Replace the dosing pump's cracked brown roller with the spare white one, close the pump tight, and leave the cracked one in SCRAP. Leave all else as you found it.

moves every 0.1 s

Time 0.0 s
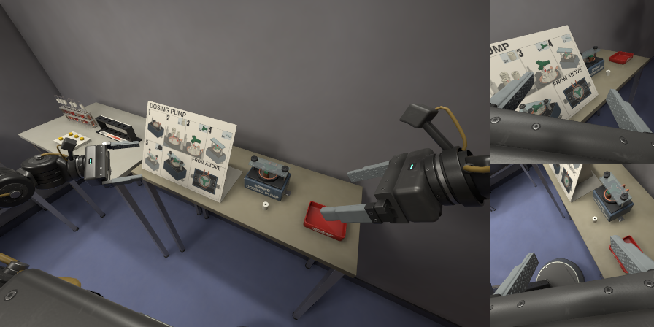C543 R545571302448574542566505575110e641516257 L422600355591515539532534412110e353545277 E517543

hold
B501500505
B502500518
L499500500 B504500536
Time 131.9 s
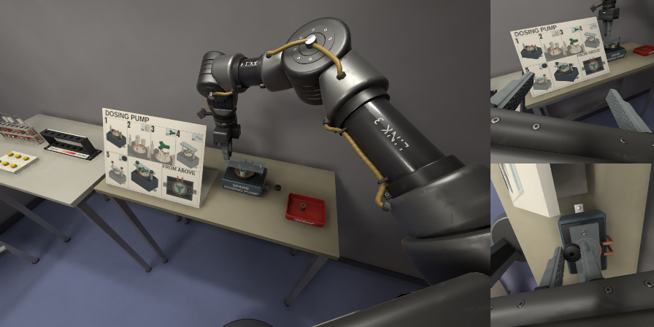C544 R487615375500600499523501597025e531530332 L367599295558515580573534441110e348544193 E486544

R500519516501505500500
R501516505
hold
hold
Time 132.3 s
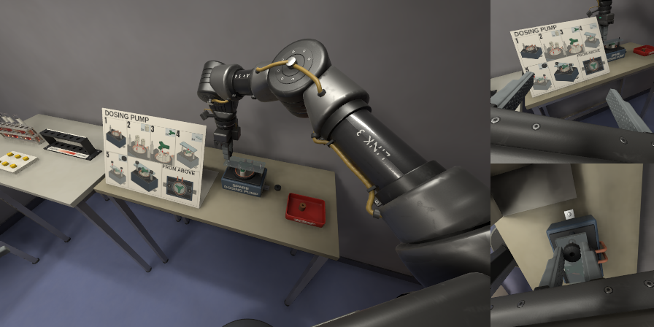C544 R486620379500600500527500596025e528535332 L367599295558515580573534441110e348544193 E486544

hold
R500504500
R500508500
R501511500
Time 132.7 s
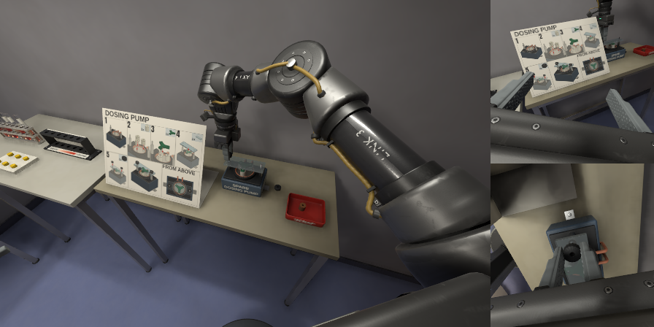C544 R486622379500600500527500596025e528536332 L367599295558515580573534441110e348544193 E486544

R501510500
hold
R500503500
hold
hold
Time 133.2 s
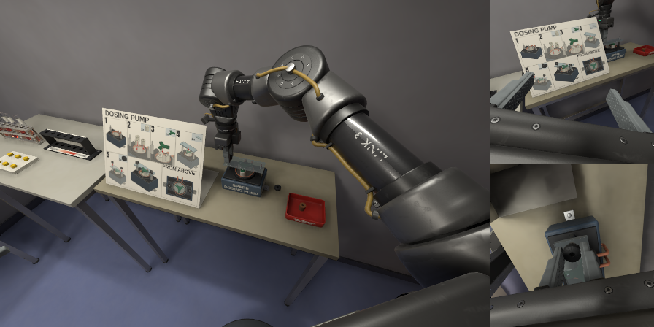C544 R487624379500600500527500596025e528537333 L367599295558515580573534441110e348544193 E486544

R500502500500523500500
R500502500500545500500
R500502500500559500500
R500501500500561500500
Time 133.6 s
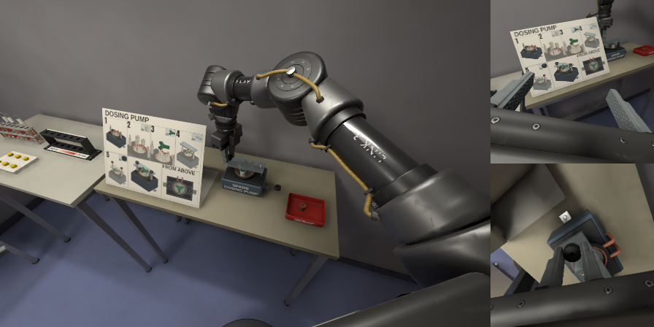C544 R487624379500600500567500574024e528540333 L367599295558515580573534441110e348544193 E486544

R500501500500561500500e497507500
R500501500500561500500e499502500
R500501500500562500500e500500500
R500501500500561500500e500501500
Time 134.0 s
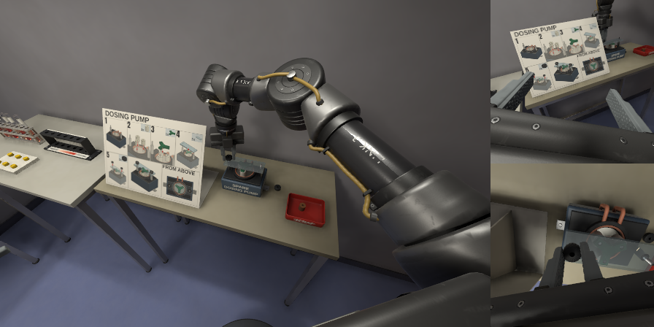C544 R487624379500600500600500502024e528542334 L367599295558515580573534441110e348544193 E486544

R500501500500561500500e500500500
R500501500500561500500e500500500
R499501500500560500500e500500500
R499501500500561500500e500500500
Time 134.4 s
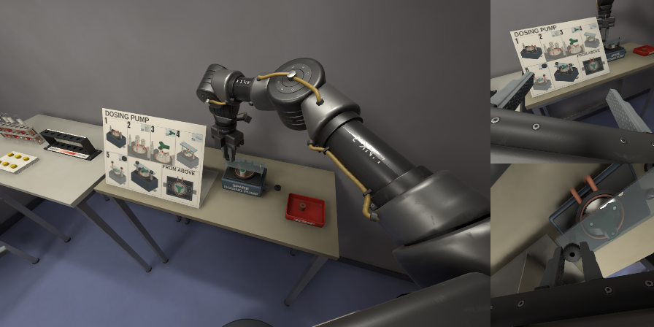C544 R487624379500600500570500429024e528542334 L367599295558515580573534441110e348544193 E486544

R499501500500560500500e500500500
R499501500500561500500e500500500
R499501500500561500500
R499501500500560500500e499503500
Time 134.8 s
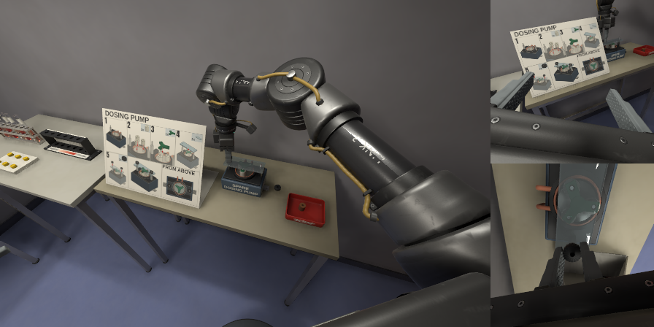C544 R487624379500600500498500400024e527543334 L367599295558515580573534441110e348544193 E486544

R499501500500561500500e500500500
R499501500500560500500e501498500
R499501500500560500500e500500500
R499501500500560500500e500500500
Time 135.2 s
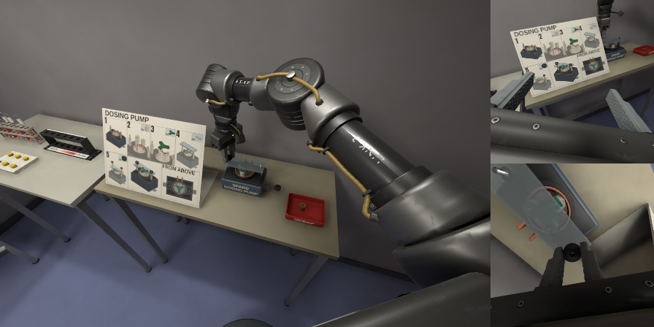C544 R487624379500600500433500426024e527542334 L367599295558515580573534441110e348544193 E486544

R499501500500560500500
R499501500500557500500
R500501500500539500500
hold
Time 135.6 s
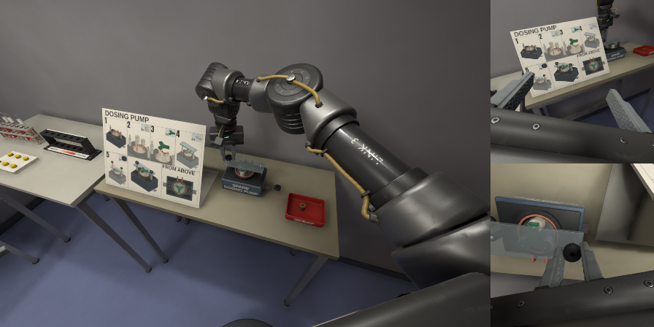C544 R486624378500600500400500497025e527545334 L367599295558515580573534441110e348544193 E486544

hold
hold
R499501500500500500510
R499501500500500500507
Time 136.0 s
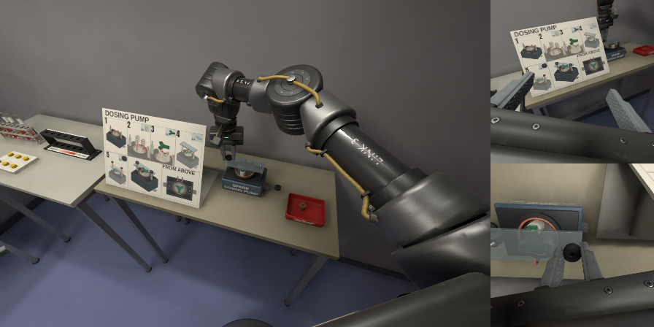C544 R486624378500600500400500501030e527545334 L367599295558515580573534441110e348544193 E486544

hold
hold
R501499500500496500500
R501499500500477500500
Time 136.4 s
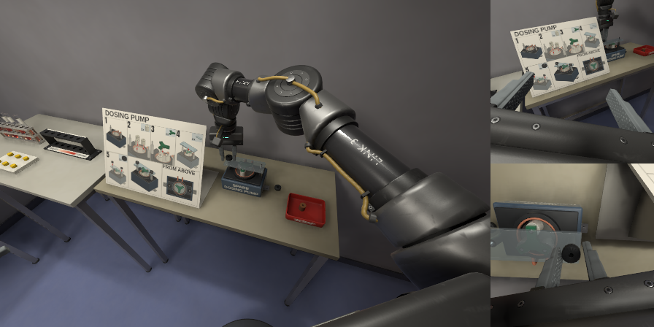C544 R486624378500600500400500497032e527545334 L367599295558515580573534441110e348544193 E486544

R501499500500456500500e504488500
R500500500500443500500
R501500500500440500500
R500500500500439500500
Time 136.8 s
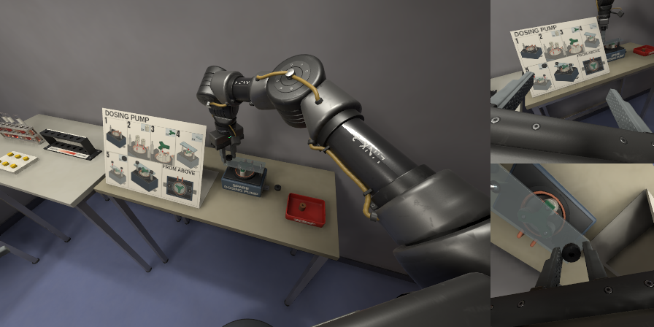C544 R486625378500600500428500430032e528541333 L367599295558515580573534441110e348544193 E486544

R501499500500440500500
R500500500500440500500e501494499
R500500500500440500500e501498500
R500500500500439500500e502502501
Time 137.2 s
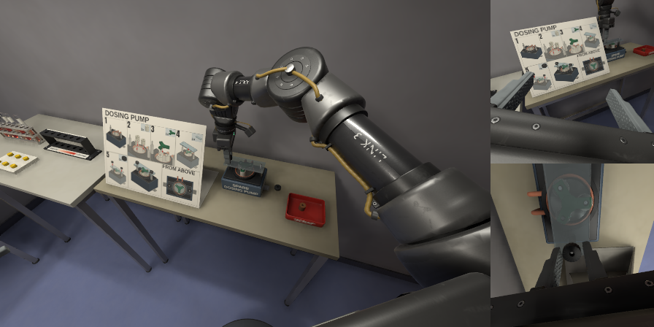C544 R486625378500600500500500400032e528538333 L367599295558515580573534441110e348544193 E486544

R501500500500439500500
R501500500500439500500e500500500
R500499500500440500500e500500500
R500500500500440500500e498503500
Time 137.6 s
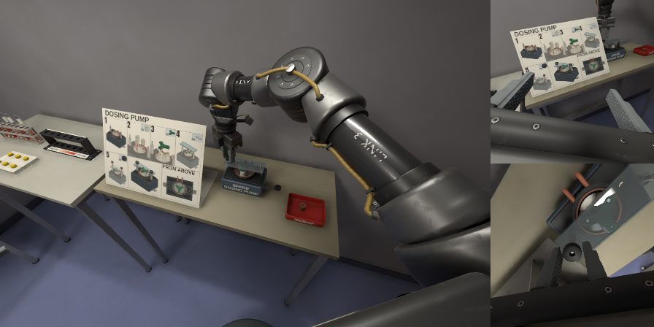C544 R486624378500600500573500431032e528538333 L367599295558515580573534441110e348544193 E486544

R500500500500440500500e499501500
R500500500500439500500e499501500
R500500500500439500500
R501500500500439500500e500500500
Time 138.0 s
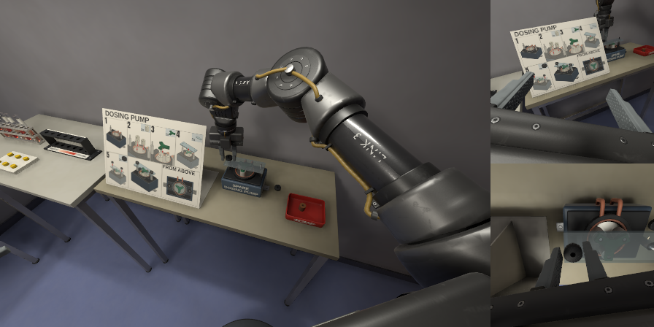C544 R487625378500600500600500505032e528538333 L367599295558515580573534441110e348544193 E486544

R501499500500439500500e500501500
R500500500500439500500e502502501
R500500500500440500500e500499500
R500500500500439500500e500499500
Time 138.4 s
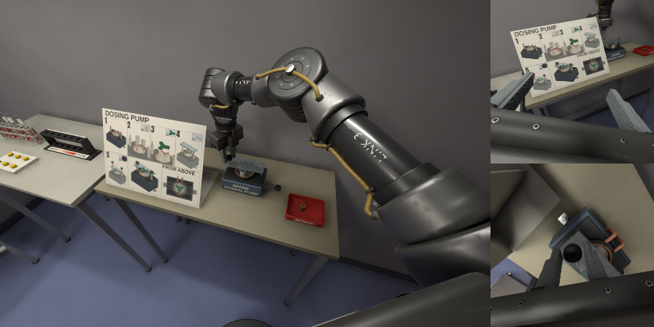C544 R486625378500600500565500576032e528538333 L367599295558515580573534441110e348544193 E486544

R500500500500443500500e500500500
R500500500500461500500
hold
hold
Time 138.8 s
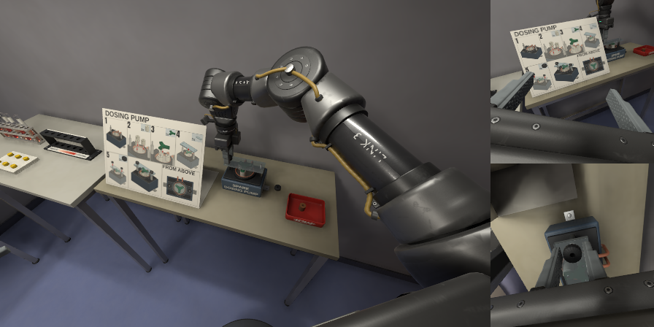C544 R486625378500600500526500597032e528538333 L367599295558515580573534441110e348544193 E486544

R500500500500500500481
hold
hold
hold
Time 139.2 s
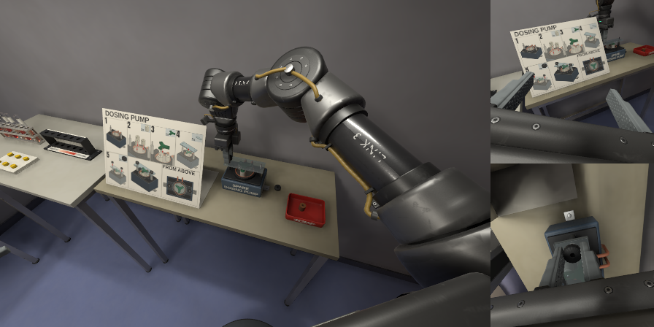C544 R486625379500600500526500597024e528538333 L367599295558515580573534441110e348544193 E486544

R501500500500504500500
R500500500500523500500
R500500500500544500500
R500500500500557500500
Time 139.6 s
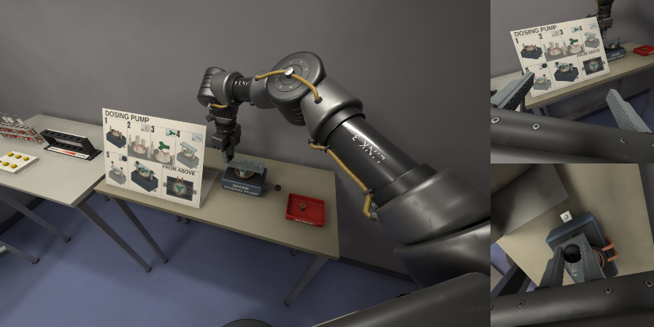C544 R486625379500600500559500581024e528540333 L367599295558515580573534441110e348544193 E486544

R500500499500560500500
R500500499500560500500e500506501
R500500499500561500500e502501501
R500500499500561500500e501498500
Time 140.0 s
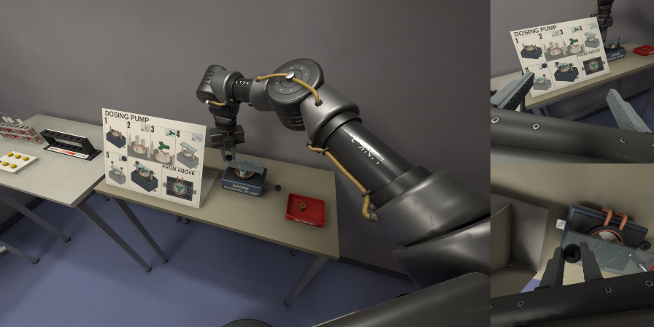C544 R487625379500600500599500513024e527542333 L367599295558515580573534441110e348544193 E486544

R500500499500561500500
R500500499500560500500e500500500
R499500499500560500500
R499500499500561500500e501498500
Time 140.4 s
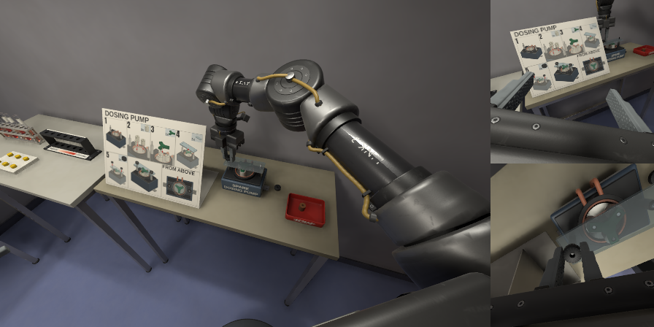C544 R487625379500600500584500446024e527543333 L367599295558515580573534441110e348544193 E486544

R499500499500561500500e501498500
R499500499500560500500e501497500
R499500499500560500500e500500500
R499500500500560500500e500500500
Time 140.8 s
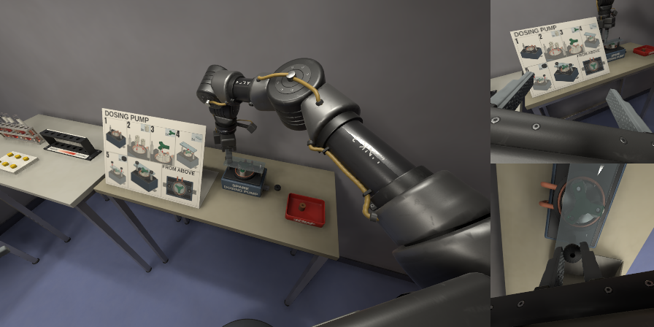C544 R487625378500600500508500400024e528542334 L367599295558515580573534441110e348544193 E486544

R499500500500560500500e500500500
R499500500500560500500e500500500
R499500500500561500500e500500500
R499500500501561500500e500500500
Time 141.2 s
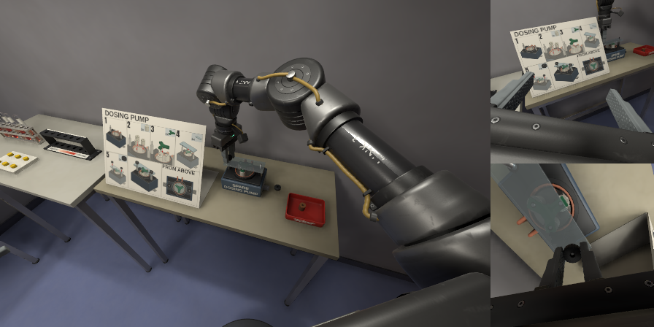C544 R487625378500600500434500425024e528542334 L367599295558515580573534441110e348544193 E486544

R499500501501561500500e500500500
R499500501500561500500
R499500501500557500500e498504500
R499500501501539500500
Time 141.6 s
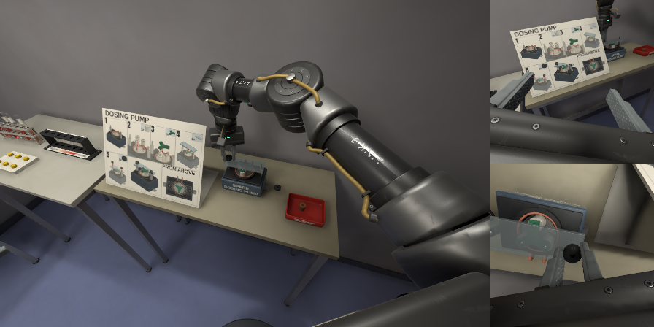C544 R487625378500600500400500493024e527544334 L367599295558515580573534441110e348544193 E486544

R499500501501517500500
hold
hold
R500500501500500500510
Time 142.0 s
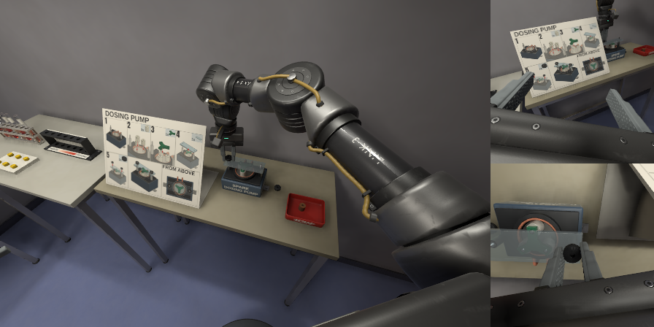C544 R486625378500600500400500501024e528544334 L367599295558515580573534441110e348544193 E486544

R500499501500500500508
hold
R500500500
R500500500500496500500
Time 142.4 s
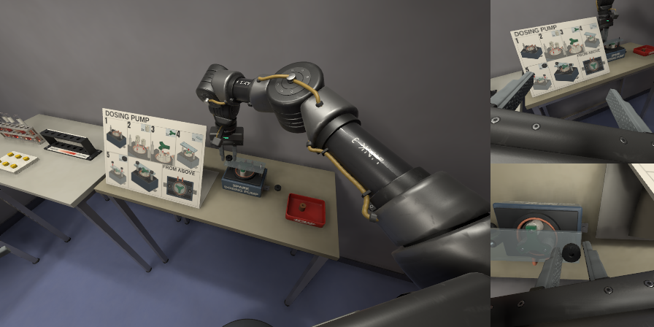C544 R486625378500600500400500500032e528544334 L367599295558515580573534441110e348544193 E486544

R500500500500477500500
R500500500500456500500
R500500500500442500500
R501499500500440500500
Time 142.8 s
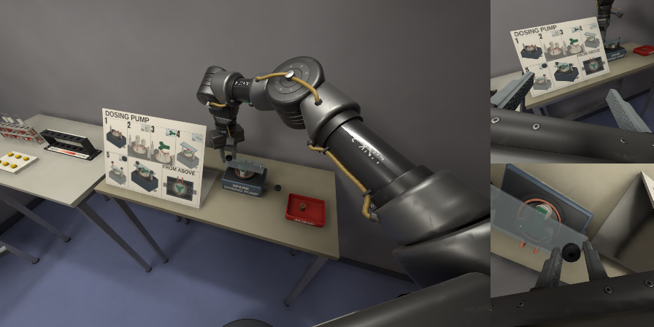C544 R486625378500600500416500446032e528542333 L367599295558515580573534441110e348544193 E486544

R501499500500440500500
R501499500500439500500e502492499
R500500500500439500500e502498500
R500500500500440500500
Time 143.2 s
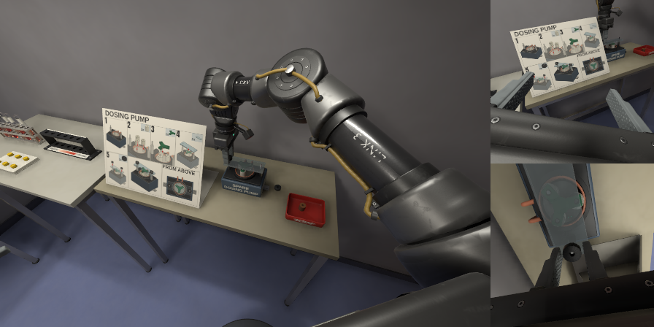C544 R486625378500600500481500402032e528538333 L367599295558515580573534441110e348544193 E486544

R500500500500439500500e500500500
R500500500500439500500e501500500
R500500500500439500500e502502501
R501500500500439500500e500500500
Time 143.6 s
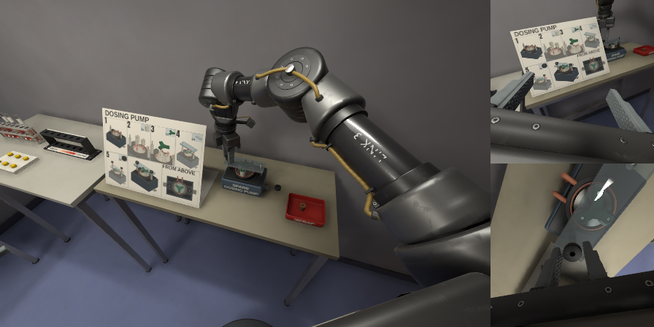C544 R486624378500600500558500418032e528538333 L367599295558515580573534441110e348544193 E486544

R501500500500439500500e499501500
R500500500500439500500e500501500
R500500500500440500500
R500500500500440500500e500499500
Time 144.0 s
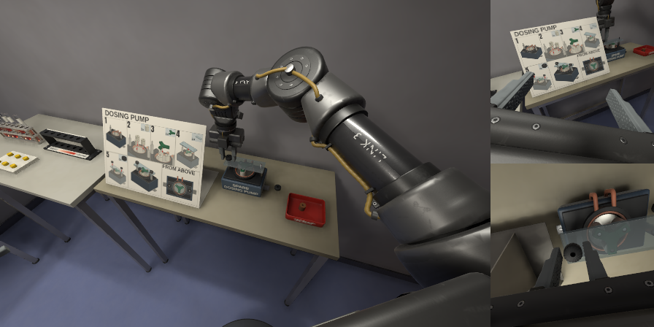C544 R486624378500600500597500475032e528538333 L367599295558515580573534441110e348544193 E486544

R501500500500439500500e499500500
R500500500500440500500e501503501
R500500500500439500500e501500500
R500500500500439500500e501499500
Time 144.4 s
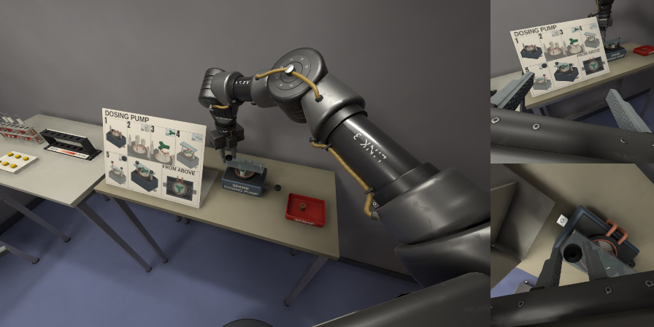C544 R486625378500600500579500562032e528538333 L367599295558515580573534441110e348544193 E486544

R500499500500440500500e500499500
R500499500500443500500e499501500
R500500500500462500500
R501501500500482500500
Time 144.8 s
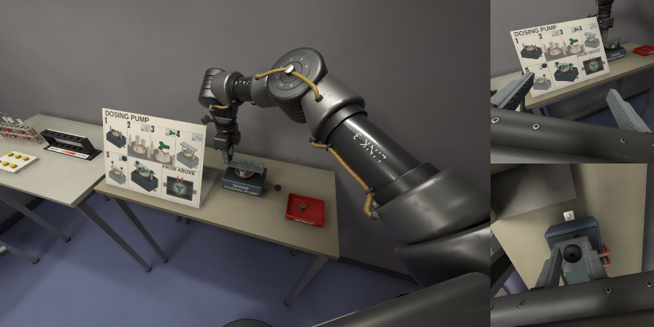C544 R486625378500600500527500596032e528538333 L367599295558515580573534441110e348544193 E486544

hold
R501499500500500500481
hold
hold
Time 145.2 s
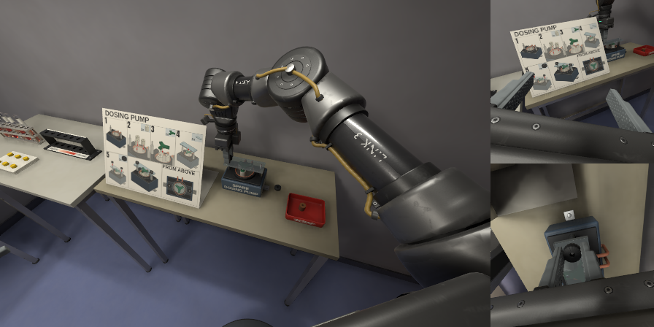C544 R487625378500600500526500597025e528538333 L367599295558515580573534441110e348544193 E486544

R500500500
R500500500500504500500
R500500500500523500500
R500500500500544500500
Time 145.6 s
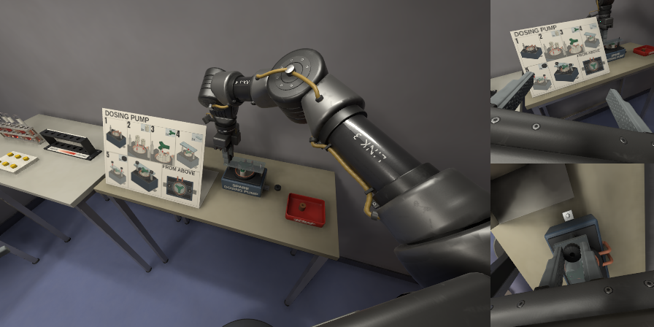C544 R487625378500600500535500593025e528539333 L367599295558515580573534441110e348544193 E486544

R500500500500557500500
R500500500500560500500
R500500500500560500500e500505501
R500500500500560500500e500500500
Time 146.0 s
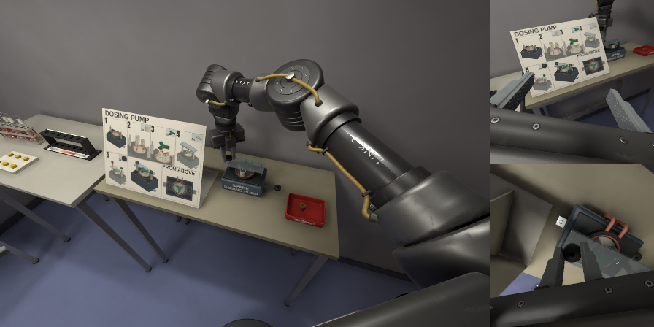C544 R487625378500600500591500541025e527543333 L367599295558515580573534441110e348544193 E486544

R500500500500560500500e500500500
R500500500500561500500e502501501
R500500500500560500500e502500501
R500500500500561500500e500500500
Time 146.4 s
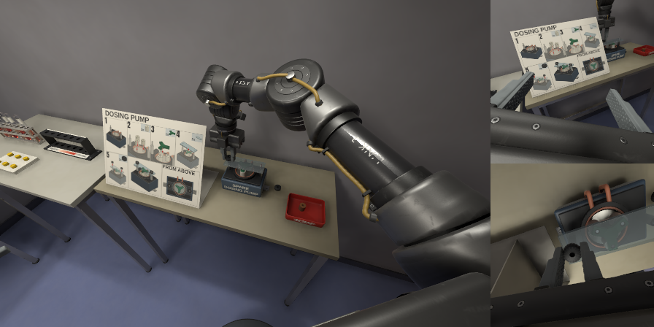C544 R487625378500600500593500464025e528543333 L367599295558515580573534441110e348544193 E486544

R499500500500561500500e500500500
R499500500500561500500e500500500
R499500500500560500500e500500500
R499500500500561500500e500500500
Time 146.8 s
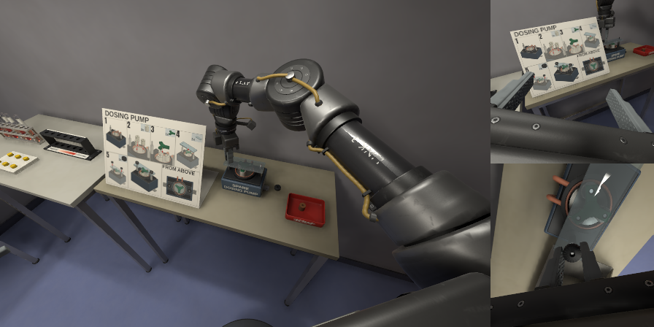C544 R486625378500600500528500404025e527543333 L367599295558515580573534441110e348544193 E486544

R499500500500561500500e500500500
R499500500500561500500e500500500
R499500500500560500500e500500500
R499500500500560500500e500500500
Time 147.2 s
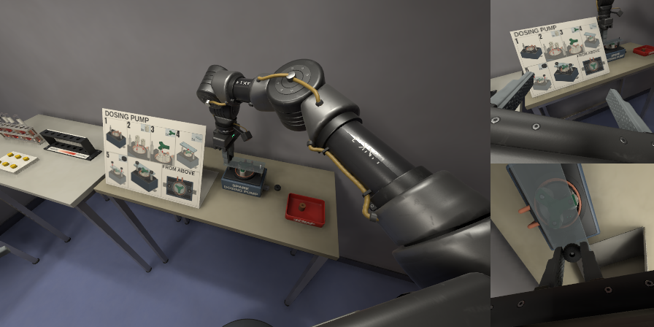C544 R486625378500600500450499413025e528543334 L367599295558515580573534441110e348544193 E486544

R499500500500561500500e500500500
R499500500500561499500e500500500
R500500500500561499500
R500500500500557499500e498505500
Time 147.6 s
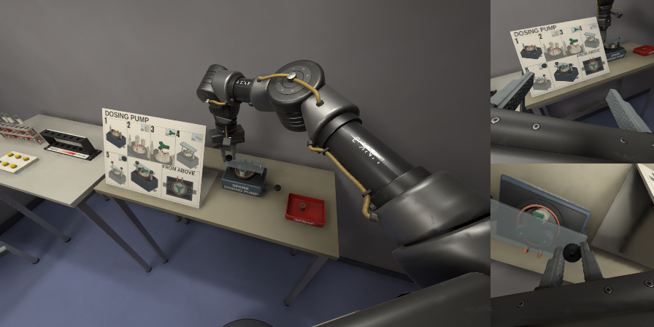C544 R486625378500600500403500476025e528543334 L367599295558515580573534441110e348544193 E486544

R500500500500538499500
hold
R500500500500504500500
hold
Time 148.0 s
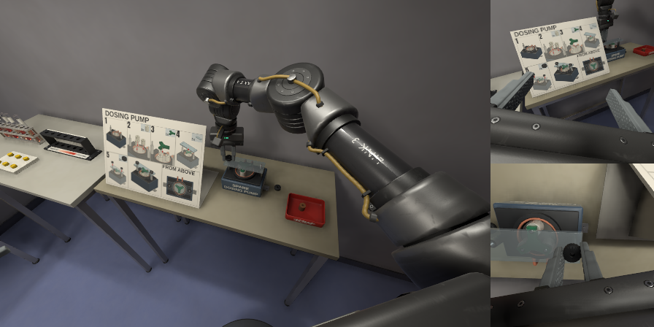C544 R487625378500600500400500501025e528544334 L367599295558515580573534441110e348544193 E486544

hold
hold
R500500500500499500510
R500500500500499500507
hold
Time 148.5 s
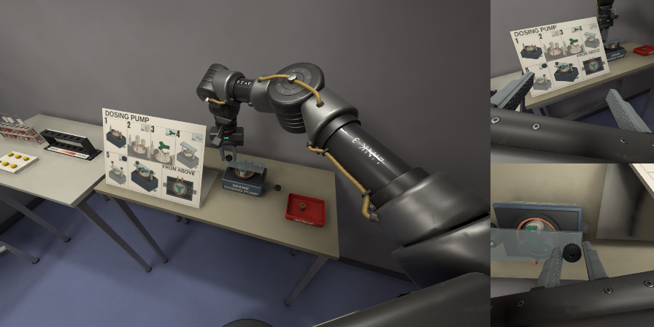C544 R487625378500600500400500500035e528544334 L367599295558515580573534441110e348544193 E486544

R500500500
R500500500500488500500
R500500500500467500500
R500500500501449500500e503486499
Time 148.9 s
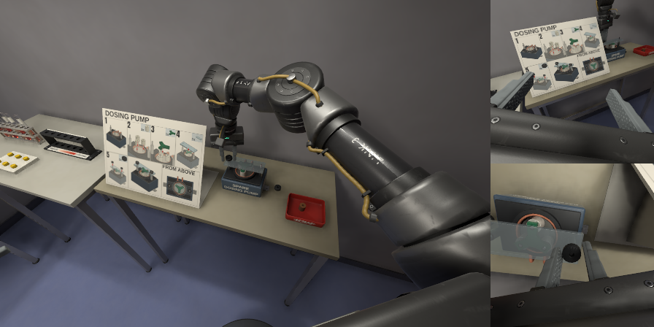C544 R486625378500600500402500483032e528544334 L367599295558515580573534441110e348544193 E486544

R500499500501441500500
R501499500500439500500
R501499500500439500500e498492498
R501500500500440500500e500499500
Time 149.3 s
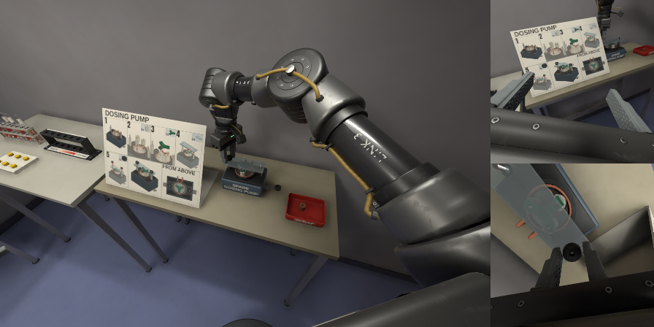C544 R486625379500600500436500423032e528538333 L367599295558515580573534441110e348544193 E486544

R500500500500439500500e500500500
R500500500500440500500e500500500
R500500500500440500500e498499499
R500500500500440500500e500500500
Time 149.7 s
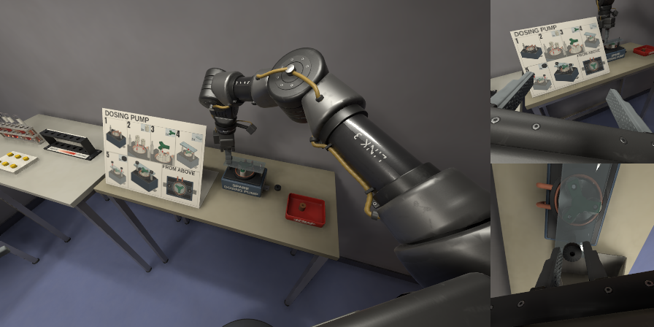C544 R486625378500600500511500401032e528538333 L367599295558515580573534441110e348544193 E486544

R500500500500439500500e500501500
R500500500500440500500e500501500
R501500500500440500500e500500500
R501499500500439500500e500499500
